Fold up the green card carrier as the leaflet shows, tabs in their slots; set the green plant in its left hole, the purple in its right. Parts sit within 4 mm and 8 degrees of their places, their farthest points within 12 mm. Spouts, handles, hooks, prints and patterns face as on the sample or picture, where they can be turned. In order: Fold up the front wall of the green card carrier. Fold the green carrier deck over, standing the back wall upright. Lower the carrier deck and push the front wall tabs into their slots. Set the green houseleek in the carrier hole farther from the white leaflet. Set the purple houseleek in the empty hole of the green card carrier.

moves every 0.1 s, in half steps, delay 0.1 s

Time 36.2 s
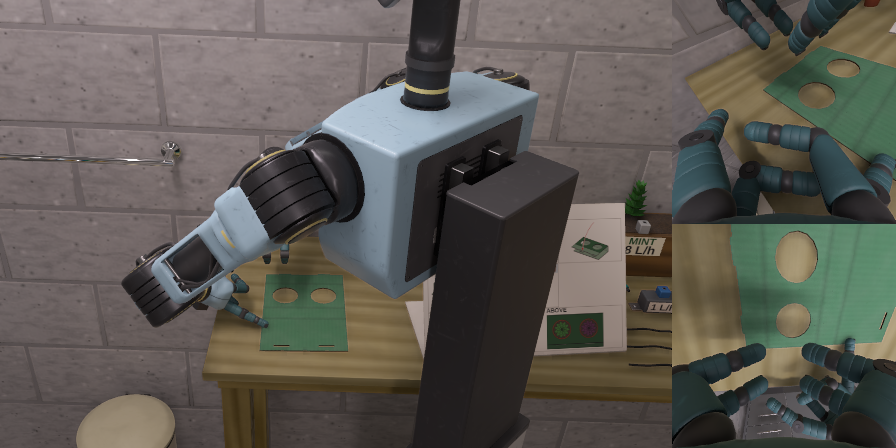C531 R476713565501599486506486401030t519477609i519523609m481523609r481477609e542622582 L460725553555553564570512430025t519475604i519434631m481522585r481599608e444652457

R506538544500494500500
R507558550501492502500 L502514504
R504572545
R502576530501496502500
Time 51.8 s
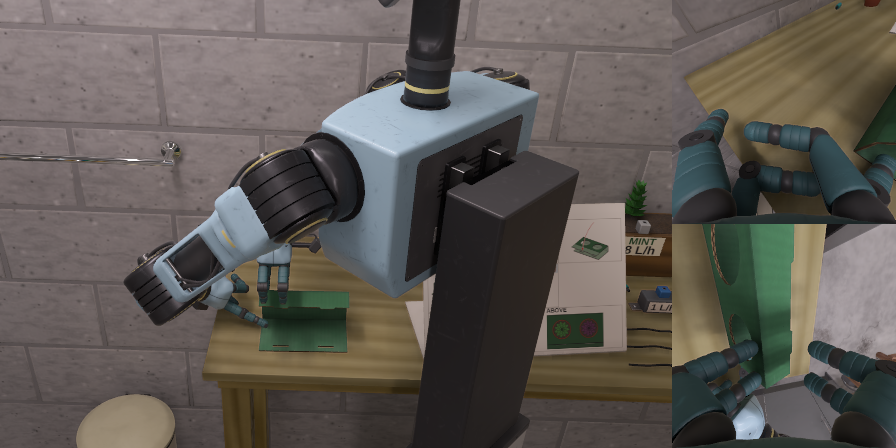C531 R479705521501597474501474403043t519469615i519528613m481526612r481469615e534623577 L460725554555553564570511430025t519475604i519434631m481522585r481599607e444652458

R500534478503500501500i500497498r500499501
R500538487507500501500t500501500i500499500m500500499r500501500
R500540496514500502500t500504499i500496499m500496499r500506498
R500542504522500500500t500505498m500496499r500508497
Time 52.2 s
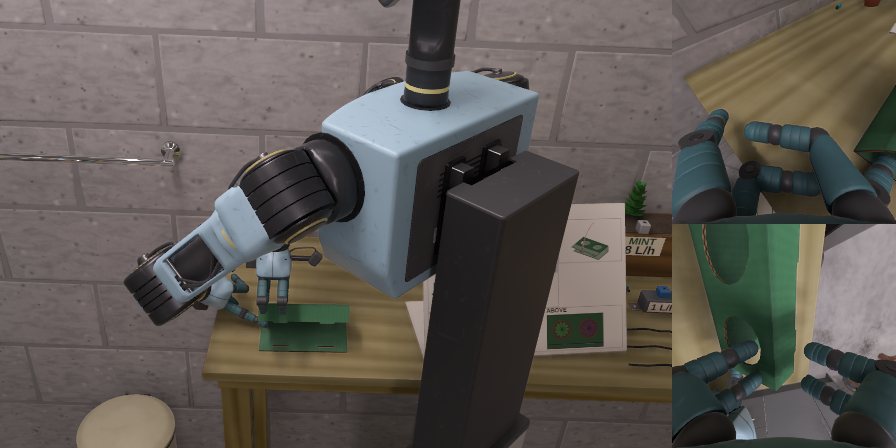C531 R479711517500597476501476403040t519469615i519525610m481525609r481469615e532625574 L460725554555553564570511430025t519475604i519434631m481522585r481599607e444652458

R501542506529500499500t500505497i500496498m500496498r500507497
R502540508536500500500t500505496i500496497m500496498r500505497
R499536507540500500500t500504497i500496497m500496498r500504497
R499534512546500502500t500502498i500497498m500496499r500501499
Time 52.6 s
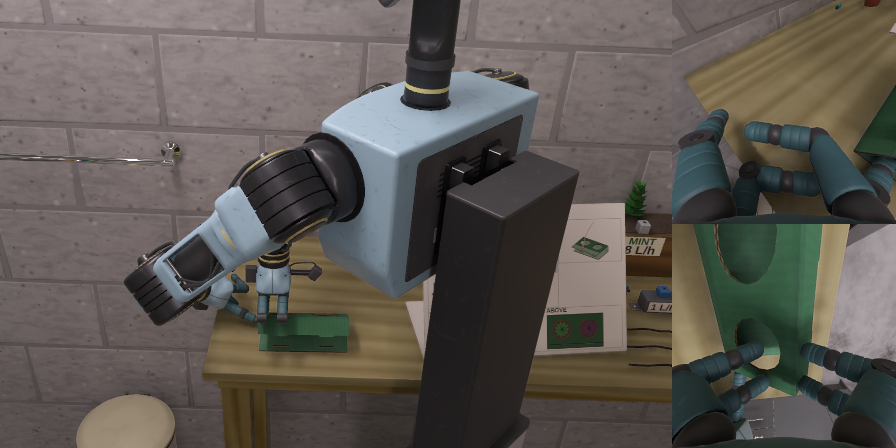C531 R479717518500600490502490401031t519475612i519522609m481521608r481478610e527627570 L460725554555553564570511430025t519475604i519434631m481522585r481599608e444652458

R499532516545500500500t500499498i500502500m500503501r500497500
R499528521542500499500t500499499i500503501r500496501
R500522522529500499500m500503502r500495502e483518466
R501512520518500500500i500501501r500496501e497516484
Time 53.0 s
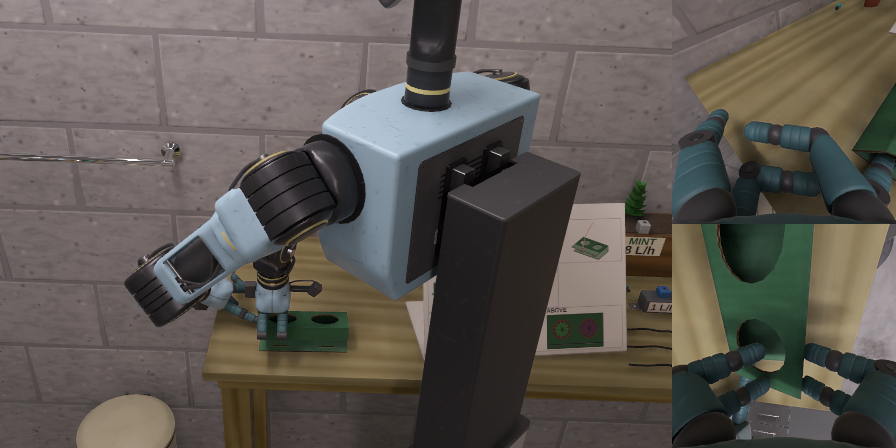C531 R479722519500599516502516401032t519476609i519524608m481524608r481478608e520628561 L460725553555553564570511430025t519475604i519434631m481522585r481599608e444652458

R501506515r500497501e505514497
hold
hold
Ri500499500
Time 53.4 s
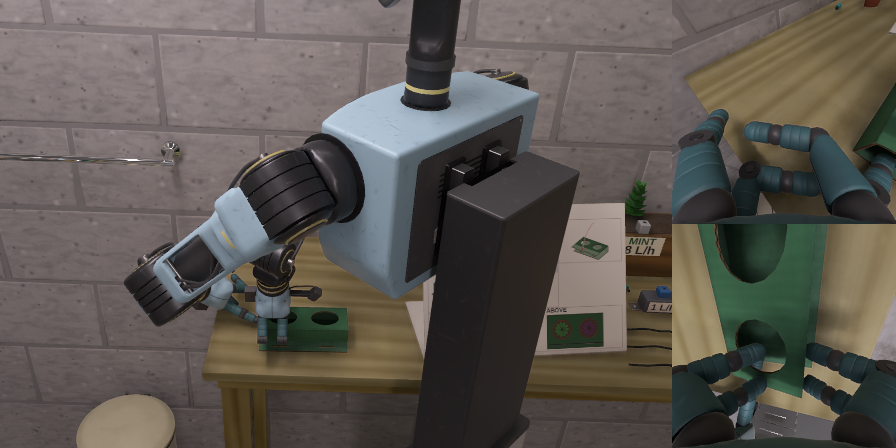C531 R478723521500597523502523403033t519476609i519525609m481525609r481475609e520630559 L460725554555553564570511430025t519475604i519434631m481522585r481599608e444652458

hold
Rm500499500r500499501
hold
Ri500498500
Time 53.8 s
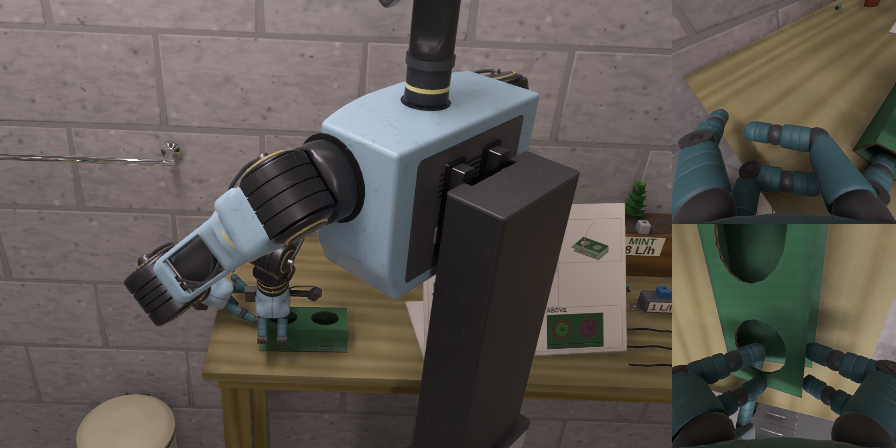C531 R478723521500597523502523403033t519476609i519525610m481525610r481475609e520630559 L460725554555553564570511430025t519475604i519434631m481522585r481599608e444652458

hold
Rm500498500
Ri500498499r500500501
hold
R500504504
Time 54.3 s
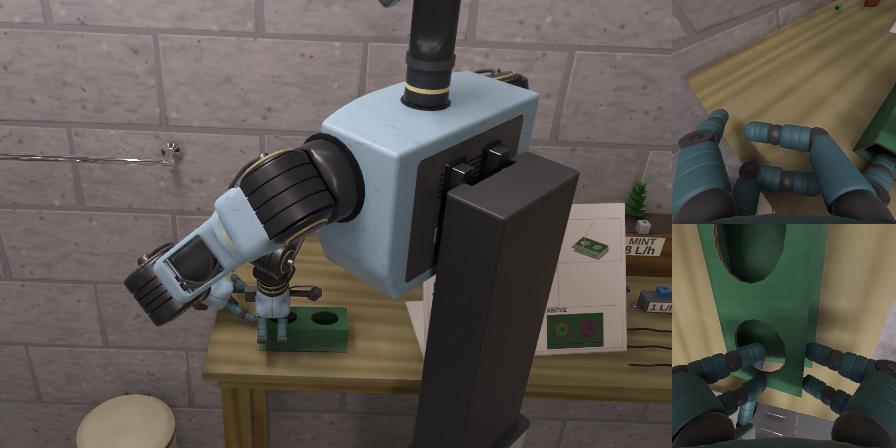C531 R478723521499597524502524403033t519476609i519525610m481525610r481475609e520630559 L460725554555553564570511430025t519475604i519434631m481522585r481599608e444652458

R500506504i500498499
R500508504500502500500i500497499m500498499
Rr500501500
hold
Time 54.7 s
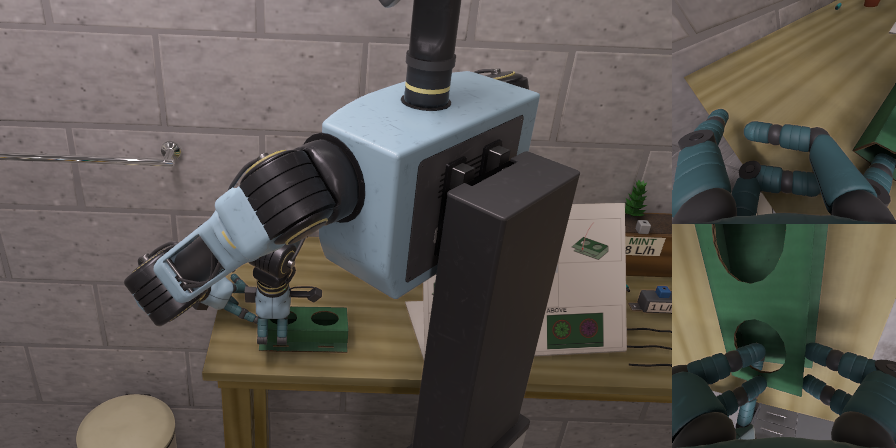C531 R478724521499597524501524403032t519476609i519525610m481525610r481475609e520630559 L460725554555553564570511430025t519475604i519434631m481522585r481599608e444652458

Rm500497499
Rr500501501
hold
Rm500496498
Ri500496498
Rr500502501
hold
Rm500496498
hold
R502504504i500496498
R501506502
R500508500m500495498r500503501
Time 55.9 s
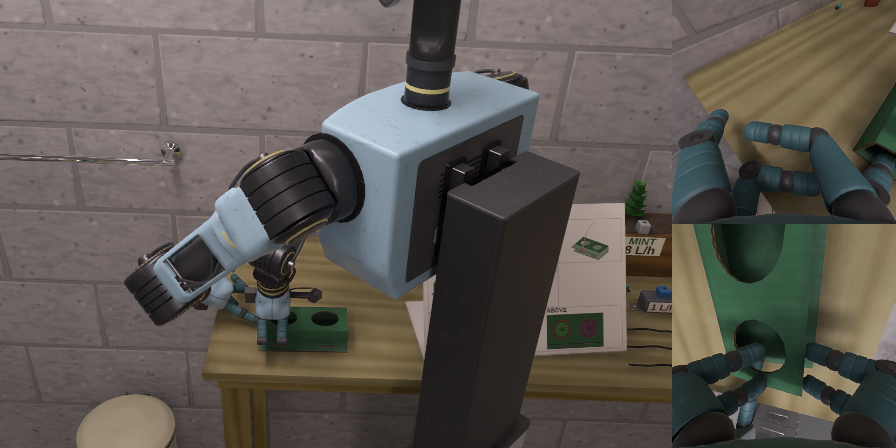C531 R478724521499597525501525403032t519476609i519525609m481525609r481475609e520630558 L460725554555553564570511430025t519475604i519434631m481522585r481599608e444652458

hold
Ri500495498
hold
Rm500495497
hold
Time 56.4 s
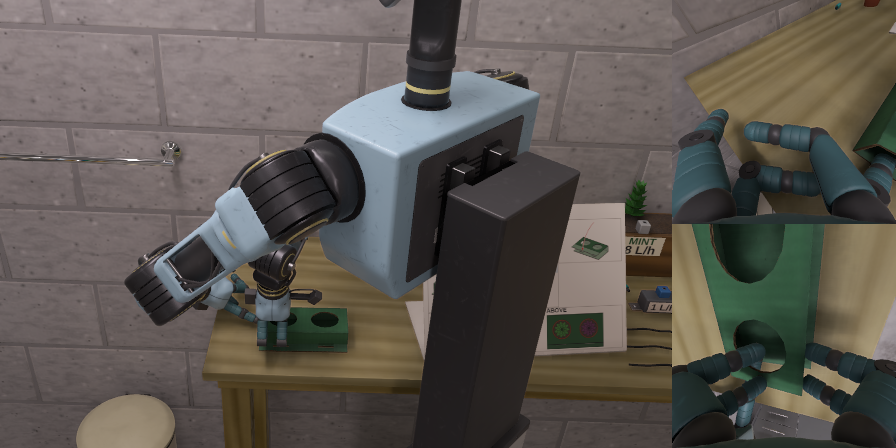C531 R478724521499597525501525403032t519476609i519524609m481525610r481475609e520631558 L460725554555553564570511430025t519475604i519434631m481522585r481599608e444652458

Ri500495497r500504501
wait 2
R502508504501500497500
R501510502505500497500m500494497e502514490
Rr500505501e502516490
hold
Ri500495497m500494496
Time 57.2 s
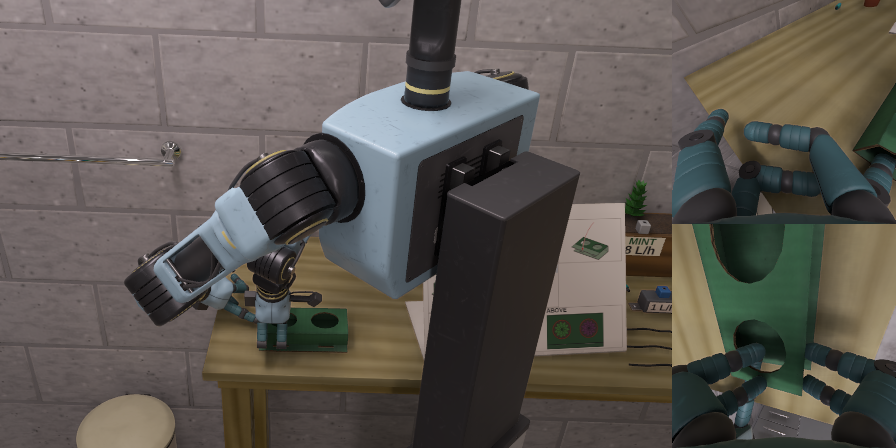C531 R478725520499596528501528404032t519476609i519524609m481524609r481475609e520632556 L460725554555553564570511430025t519475604i519434631m481522585r481599608e444652458

Rr500505500
hold
Rr500506500
Ri500495497
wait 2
R500506504501500497500
R501508502504500498500r500507500e505516491
R501510502506500499500e506522490
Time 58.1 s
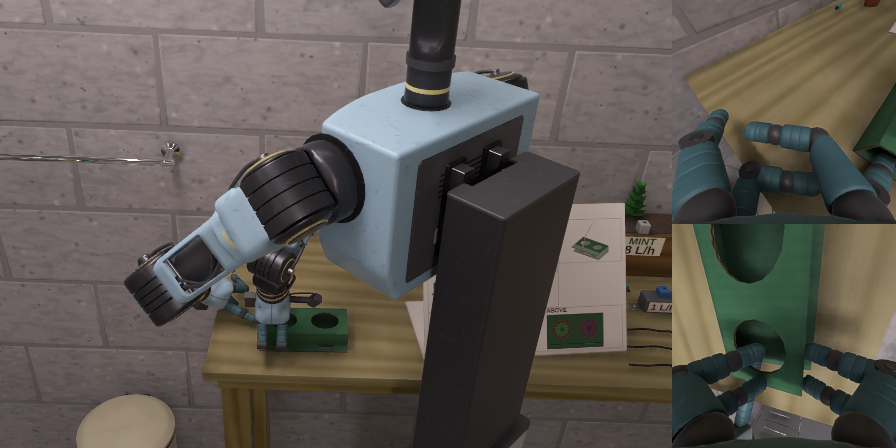C531 R478725520499596529501529404032t519476609i519524609m481524609r481475609e519632556 L460725554555553564570511430025t519475604i519434631m481522585r481599608e444652458

R501512502e509524491
R500512504502500499500e506518495
R500512504
hold
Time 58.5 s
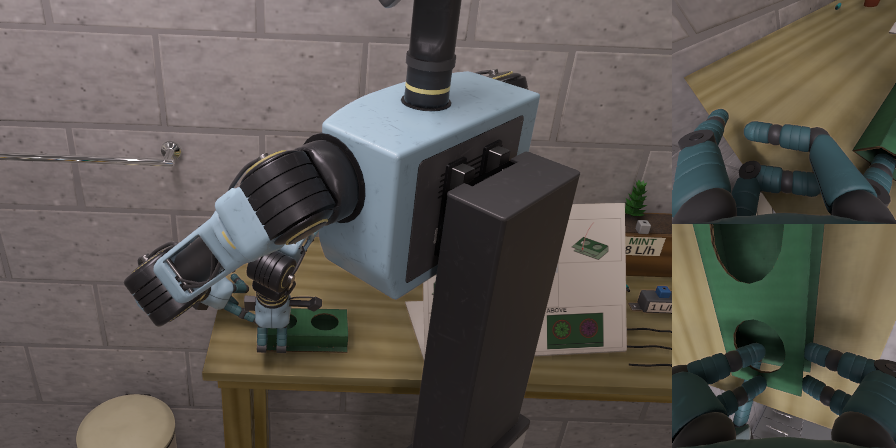C531 R478725520499594533501533406032t519476609i519524609m481524609r481475609e520635554 L460725554555553564570511430025t519475604i519434631m481522585r481599608e444652458

Rm500494497r500508500
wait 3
R502506508494500496500
R501504511491500495500r500509499
R502502513487500497500
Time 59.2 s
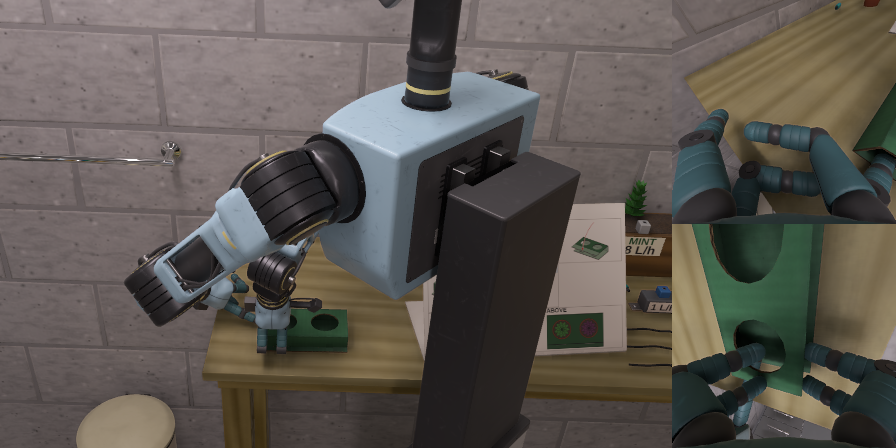C531 R478726520498594534501534406032t519476609i519524609m481524609r481475609e520636554 L460725554555553564570511430025t519475604i519434631m481522585r481599608e444652458

R501502515487500497500m500494497
R502500517487500497500m500493497
R501500520490500498500
R499502521490500498500m500492496r500507500
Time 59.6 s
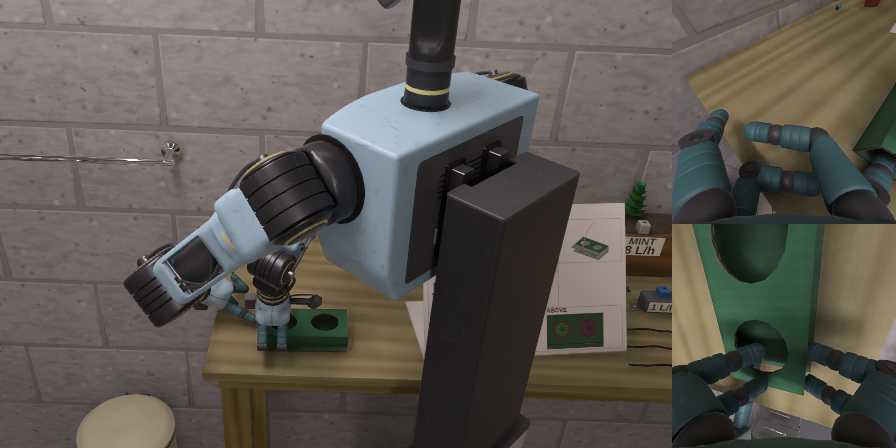C531 R478725520499596529501529404033t519476609i519526610m481526610r481477609e522635556 L460725553555553564571511430025t519475604i519434631m481522585r481599608e444652458

R500504518i500493496m500491495
Ri500493496
hold
Ri500492496m500491495
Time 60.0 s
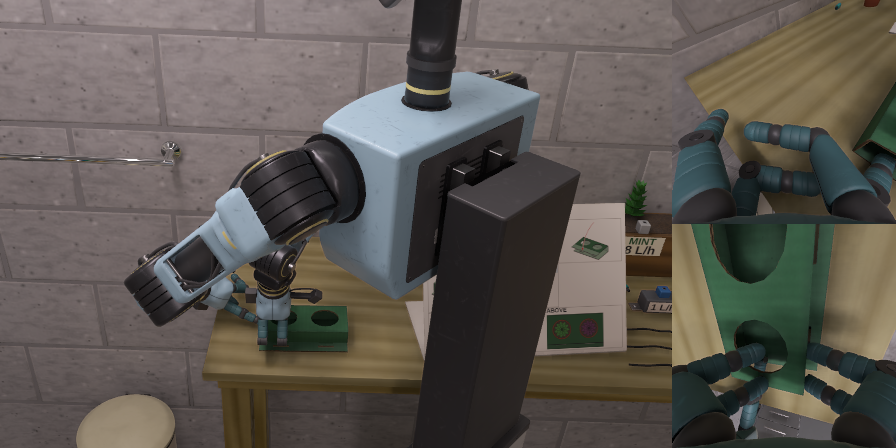C531 R478725523499596526501526404033t519476609i519525610m481526610r481477609e523634559 L460725554555553564570511430025t519475604i519434631m481522585r481599608e444652458

Rr500506501
Ri500492495
Rm500490494
hold
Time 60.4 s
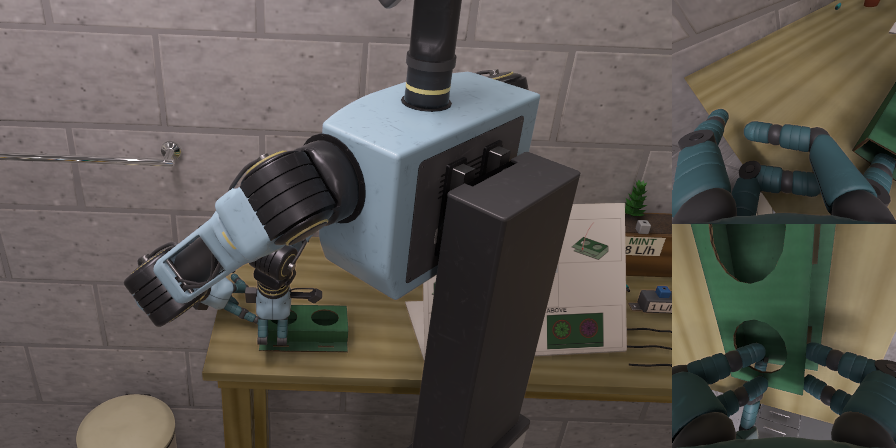C531 R478724523499596526501527404032t519476609i519525609m481525610r481476609e523634559 L460725554555553564570511430025t519475604i519434631m481522585r481599608e444652458

hold
hold
R501506506501500497500
R500504504505500497500
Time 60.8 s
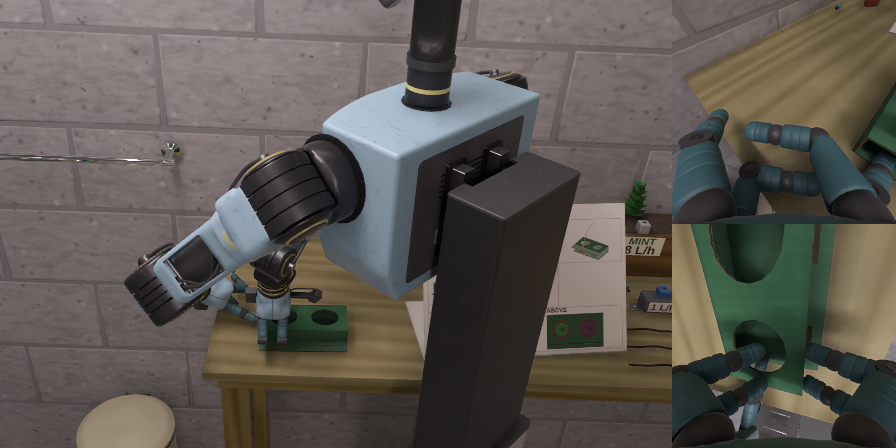C531 R478724523498596527501527404032t519476609i519524609m481524609r481476609e523634559 L460725554555553564570511430025t519475604i519434631m481522585r481599608e444652458

R500502504512500497500i500493496
R500502500514500497500
R500502496m500493496
R500502491i500496498m500494497
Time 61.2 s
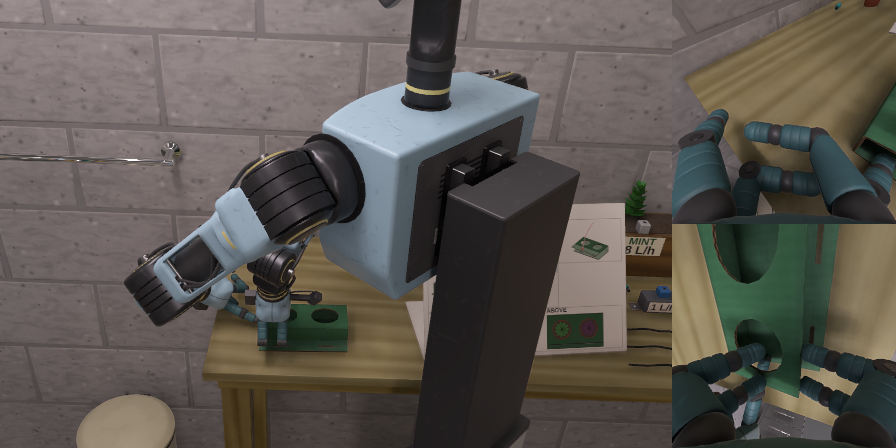C531 R478724523499594534501534406029t519476609i519521607m481521607r481474611e521635556 L460725554555553564570511430025t519475604i519434631m481522585r481599608e444652458

R501502488i500497499m500496498r500509498
R501504488i500498499r500510497
R501504493i500499500m500497499
Rm500498499r500510496
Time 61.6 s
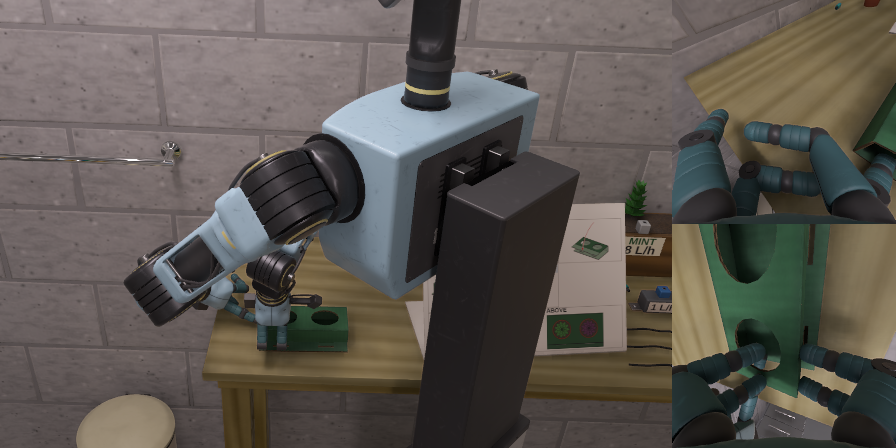C531 R478724521499593536501536407028t519476609i519521607m481520607r481475611e520635554 L460725554555553564570511430025t519475604i519434631m481522585r481599608e444652458

Ri500500501m500498500
Rm500499499r500508496
R501502502i500501500m500499500
Ri500501500m500499500r500504498
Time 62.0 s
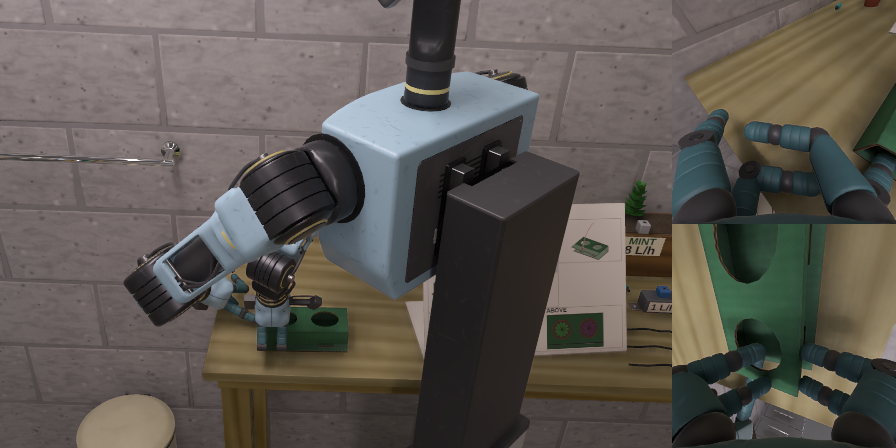C531 R478724520499594535501535406029t519476609i519522608m481522608r481480608e520635554 L460725554555553564570511430025t519475604i519434631m481522585r481599608e444652458

R501502502497500499500i500501500m500499500r500502499
Ri500501500m500500501r500499500
Rm500501500
Ri500501501r500498501
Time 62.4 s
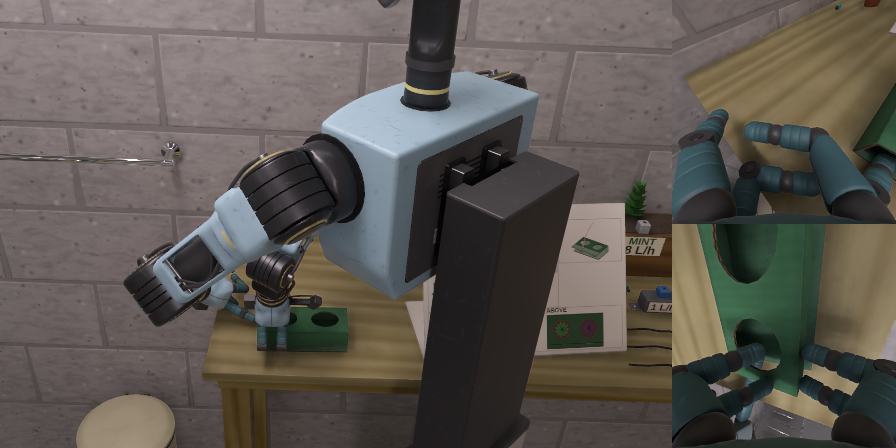C531 R479724520499594534501534406031t519476609i519523608m481522609r481482607e520635554 L460725554555553564570511430025t519475604i519434631m481522585r481599608e444652458

Rm500501500r500497501
Rr500496502
Rr500496502
Rm500501501r500496502
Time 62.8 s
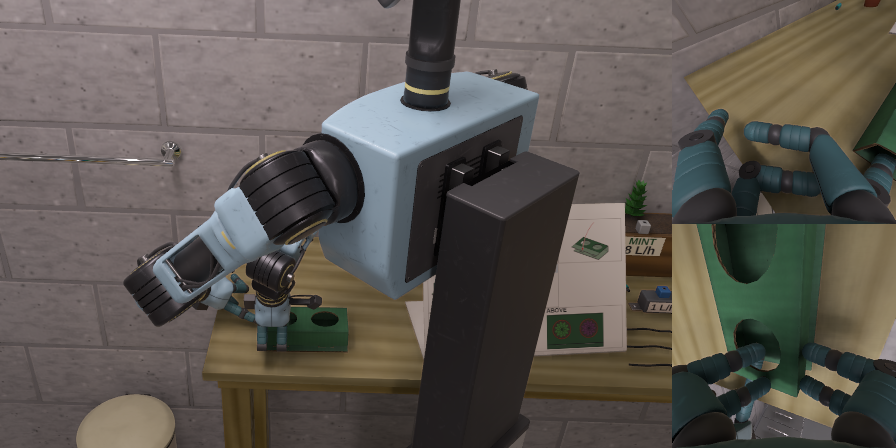C531 R479724520499594534501534406031t519476609i519524609m481523608r481479608e520635554 L460725554555553564570511430025t519475604i519434631m481522585r481599608e444652458

R501500502497500499500
R501500502491500500500r500497501
R500500500484500499500m500501501
R500500500478500500500
